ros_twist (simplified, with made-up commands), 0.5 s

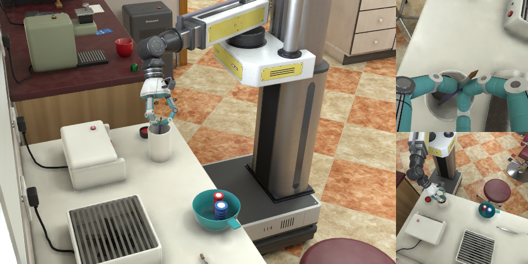R 520 344 132, 10 57 -81, 99 -17 0, 6, tips 0 -15 133, 9 5 131, -5 5 132. Camera 883 1576 929, -32 -78 -54, -93 37 1

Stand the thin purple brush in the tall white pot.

twist: {linear: {x: -0.001, y: -0.006, z: -0.010}, angular: {x: -0.07, y: 0.02, z: 0.00}}
gripper: {position: 0.000}
thumb: {thumb_x: 0.000, thumb_y: 0.000, thumb_z: 0.000}
index: {index_x: 0.000, index_y: 0.000, index_z: 0.000}
middle: {middle_x: 0.000, middle_y: 0.000, middle_z: 0.000}
